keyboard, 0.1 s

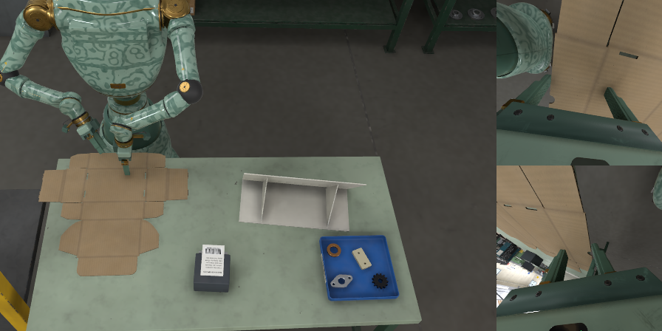R -465 1660 1231, 52 74 -43, -5 53 84, 46. L -359 1686 1191, 0 100 -3, 6 -3 -100, 101. Base. Camera 1699, 6 81 58, 100 -7 0

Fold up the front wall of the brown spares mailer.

L> f1 x5
